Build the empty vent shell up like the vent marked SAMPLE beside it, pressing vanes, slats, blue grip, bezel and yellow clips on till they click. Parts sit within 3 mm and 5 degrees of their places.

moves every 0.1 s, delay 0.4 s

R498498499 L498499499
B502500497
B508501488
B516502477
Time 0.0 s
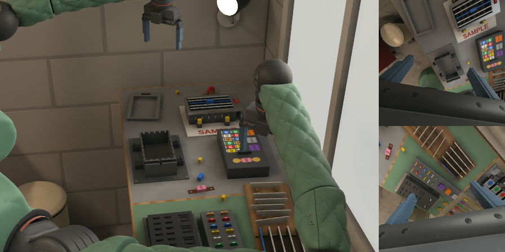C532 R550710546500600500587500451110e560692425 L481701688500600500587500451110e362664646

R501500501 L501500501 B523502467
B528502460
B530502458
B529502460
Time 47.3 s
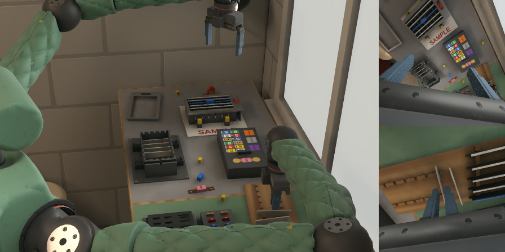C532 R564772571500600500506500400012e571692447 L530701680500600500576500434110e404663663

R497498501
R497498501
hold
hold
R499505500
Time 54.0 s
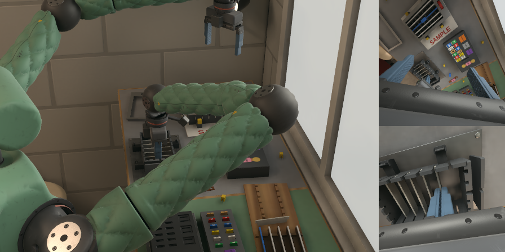C532 R478775634500600501516501401002e549673541 L529700679500600500576500434110e404663663

R499498499
R499497499
hold
hold
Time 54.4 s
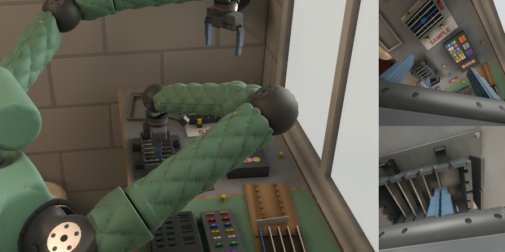C532 R478775634500600500516500401002e549674541 L529701680500600500576500434110e405663663

hold
R499497499500500500510
R499497499500500500507
hold
hold
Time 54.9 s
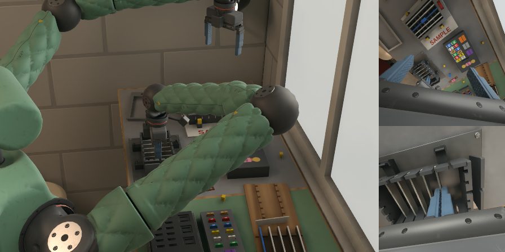C532 R478775634500600500516500401002e549674540 L529700680500600500576500434110e404663663

R500494499
R500483499
R503471497e500491492
R509462491e503487483
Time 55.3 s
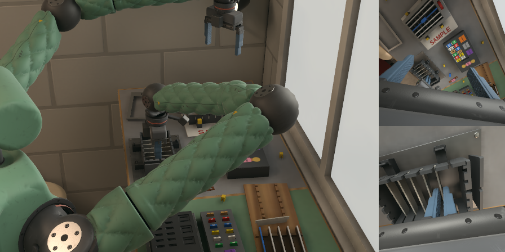C532 R478774634500600500516500401008e549673540 L529700680500600500576500434110e404663663

R520465481500499500504e511491471
R534479470e520501460
R545491462e526508451
R548497458e526512448
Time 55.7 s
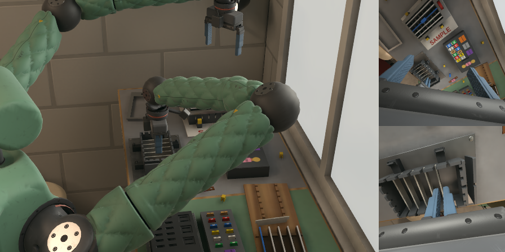C532 R479766633500600500516500401008e549670538 L529700680500600500575500434110e404663663

R548499458500499500500e523513447
R547499459e520515447
R546498459e518516446
R547499459499499499500e516517447
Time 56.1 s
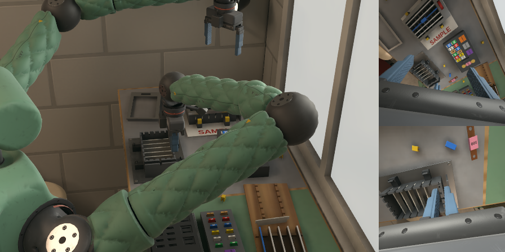C532 R494759621499600500517500401012e556667520 L529700680500600500576500434110e404663663

R546499460e512517449
R547499460e510519447
R545499460e507519450
R545498460500499500500e505520450
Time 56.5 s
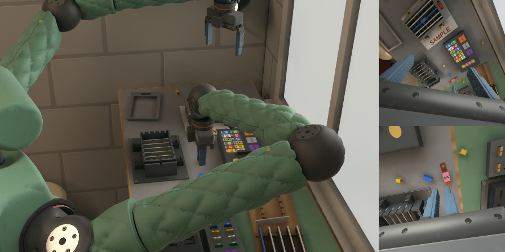C532 R515759603499600501518501402012e565671494 L529700680500600500576500434110e404663663

R547498459e502520450
R547498459500499499500
R545500461499499499500
R539503466e498519466
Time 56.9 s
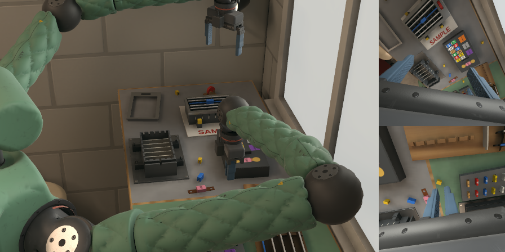C532 R535759586499600500519500402012e569678470 L530700680500600500576500434110e404663663

R531511473
R518520484
R507525493
R501523498
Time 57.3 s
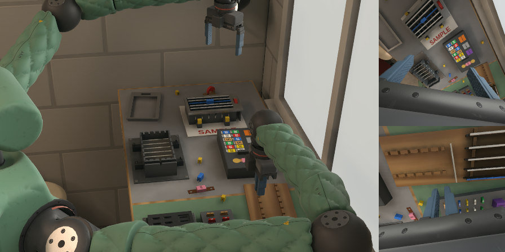C532 R555759570499600500520501402012e569688447 L530700679500600500576500434110e404663663

R499516500
R499506500
hold
hold
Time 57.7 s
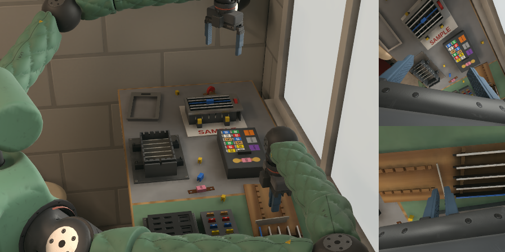C532 R562768563499600500520500402012e569694438 L530700680500600500576500434110e404663663

hold
hold
hold
R497498501
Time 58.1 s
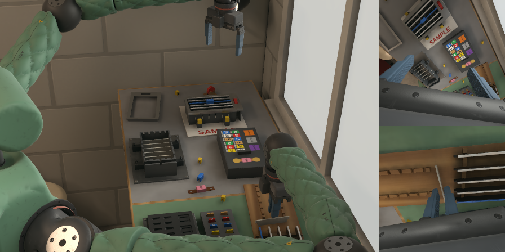C532 R562772563500600500520500402012e569696439 L530700680500600500575500434110e404663663

hold
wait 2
R499504500e502499507
R499510500
R499512500
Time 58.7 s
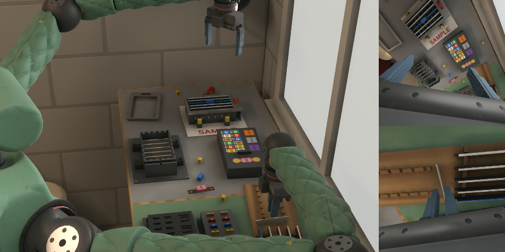C532 R562772564500600500520500402012e569696439 L530700680500600500576500434110e404663663

R499511499e504511505
R499506499e504512504
R498502499500500500488e503509504
R498498500e502504505
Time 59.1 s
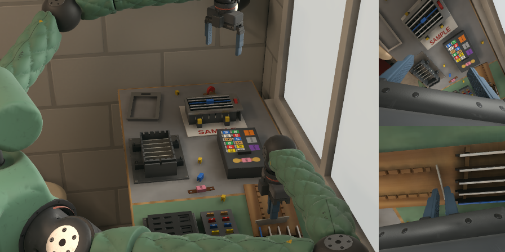C532 R562775564500600500520500402012e570696440 L530700680500600500576500434110e404663663

Re502502505
hold
R499497500
R499488500
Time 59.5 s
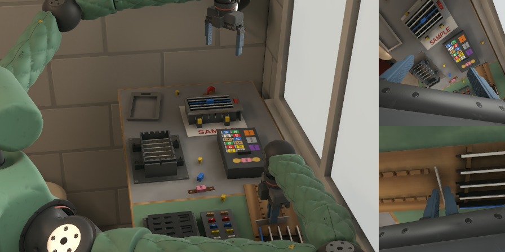C532 R562778563500600500520500402008e570699439 L530700680500600500576500434110e404663663

R499476500
R498463500
R496457502
R487458510e500482514
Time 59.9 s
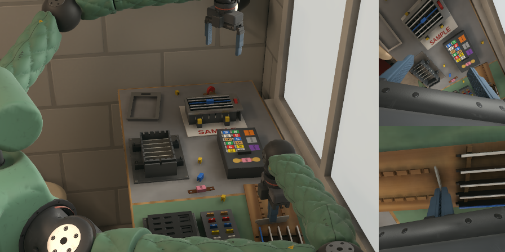C532 R562777563500600500520500402002e570700439 L530700680500600500576500434110e404663663

R475466518e502479526
R463479528500501499500e504479538
R455491535e505480547
R451498538e504481555
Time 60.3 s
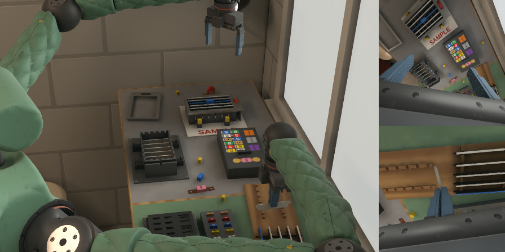C532 R561764564500600500520500402002e569697438 L530700680500600500576500434110e404663663

R451499537500501501500e503484555
R451499536e501486556
R452498536e498486557
R452498537e495487560
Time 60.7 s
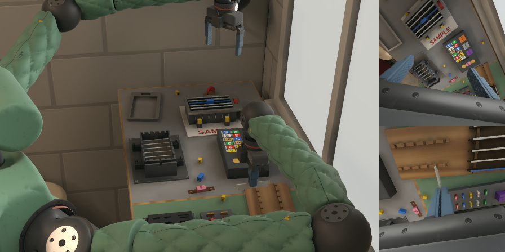C532 R545755577501600500519500402002e570687451 L529700680500600500576500434110e404663663

R452498537501501500500e493488559
R451499538e491490561
R451499538e488491562
R451498537e484492562
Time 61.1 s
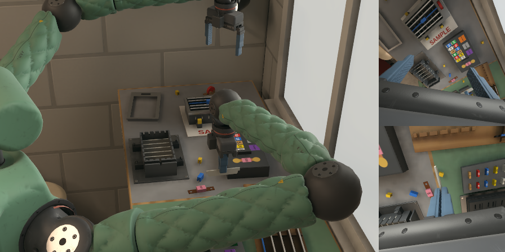C532 R525755592500600499519499402002e570679474 L530700680500600500575500434110e404663663

R451498536500501500500e482494560
R452498537e480496559
R453500536e479498557
R461506529e483504549
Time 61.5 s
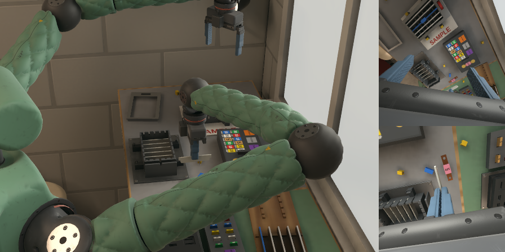C532 R505755608500600500518500402002e565673498 L530700680500600500576500434110e404663663

R472513520e488509537
R484518512
R493518505
R499511500501501500500
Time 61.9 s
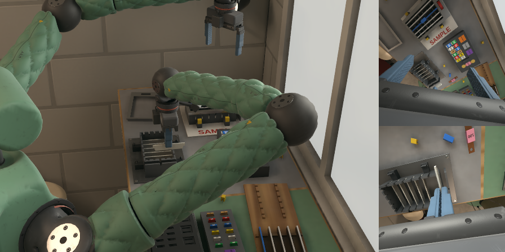C532 R487755622500600499517499401002e556668522 L529700680500600500576500434110e405663663

hold
hold
R499498499
hold
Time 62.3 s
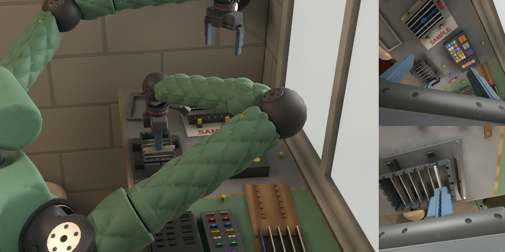C532 R479763628500600500517500401002e553671532 L529700680500600500576500434110e405663663

hold
R500499499
R500499498
hold
hold
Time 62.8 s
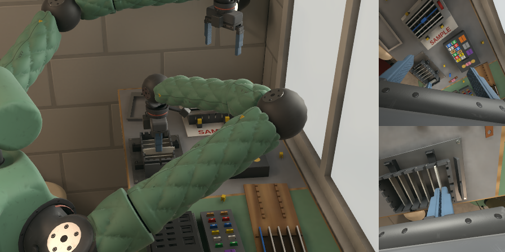C532 R479763628500600500516500401002e553671533 L529700680500600500576500434110e404663663

hold
R499503500
R499508500
R499510500
R499509500
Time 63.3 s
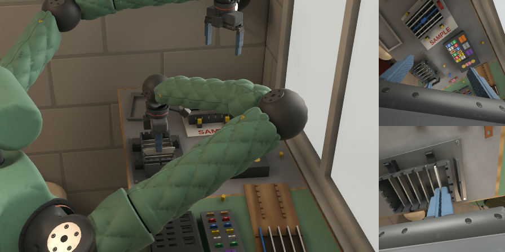C532 R479763628500600500516500401002e553671532 L529700680500600500576500434110e404663663

R499510499
R499512499e501511507
R499513499e501511507
R499513499e501512508
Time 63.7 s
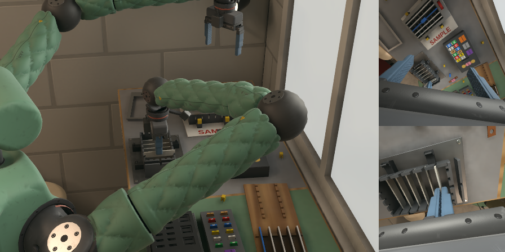C532 R479766628500600500516500401002e553673533 L529700680500600500576500434110e404663663

R499512499e502512507
R500510499e502511506
R500509499e501511506
R500511499e501512506
